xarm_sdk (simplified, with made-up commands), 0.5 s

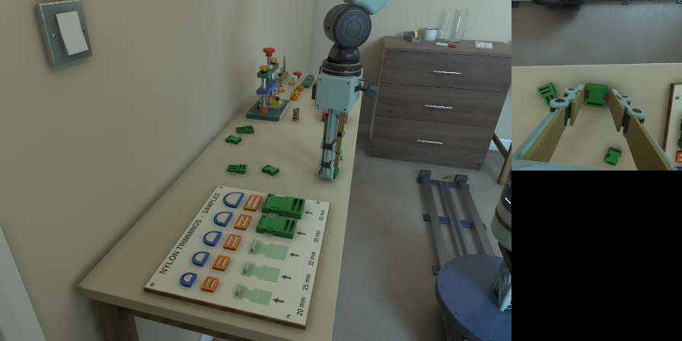R 662 262 30, 0 0 -100, 15 99 0, 50. Camera 605 1148 484, 24 -84 -48, -96 -28 1
arm.set_servo_cartesian([661.5, 262.4, 29.6, 179.7, 0.1, 171.3])
arm.set_gripper_position(241)

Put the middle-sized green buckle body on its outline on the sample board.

arm.set_servo_cartesian([661.3, 262.1, 27.8, 179.7, 0.2, 171.3])
arm.set_gripper_position(174)
